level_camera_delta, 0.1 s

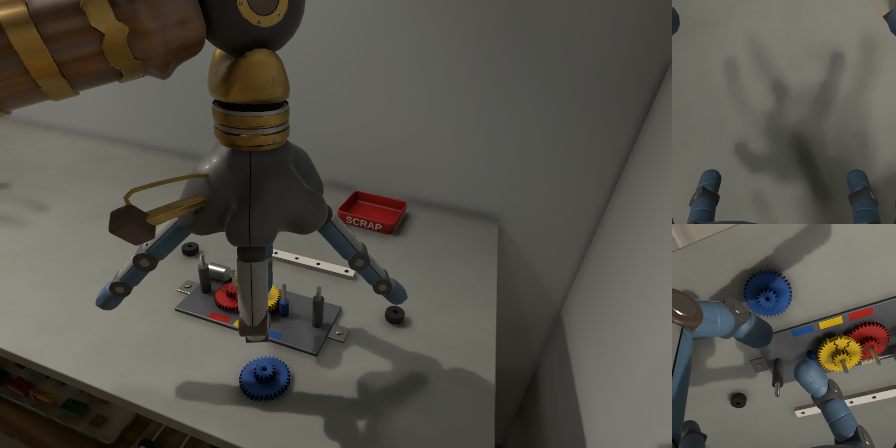R -61 289 321, 0 100 0, -10 0 99, 32, tips 0 -26 163, 145 0 158, 0 26 163, -142 0 161. L -696 240 645, 63 69 -37, -20 -31 -93, 195, tips 0 110 179, 110 0 179, 0 -110 179, -110 0 179. Base. Camera 374, 3 50 87, 100 -6 0

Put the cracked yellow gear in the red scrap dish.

R490489547500500501499t500500500i501500499m500500500r495500496 L500500500 B500500500
